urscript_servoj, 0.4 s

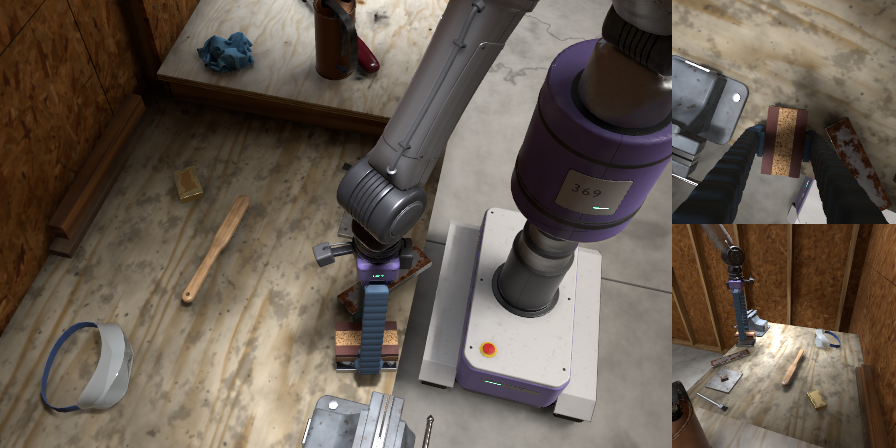R joints 34 39 110 0 31 40, 571 -371 77, 0 -1 -100, -96 -28 0, 60. Torso joints 211. Camera 1052 -299 1139, -55 -15 -83, -25 97 0
servoj([0.6009, 0.6747, 1.9202, -0.0050, 0.5408, 0.6945])
rq_move(174)
set_torso([0.211])

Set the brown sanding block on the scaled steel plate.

servoj([0.6004, 0.7055, 1.9269, -0.0054, 0.5026, 0.6946])
rq_move(192)
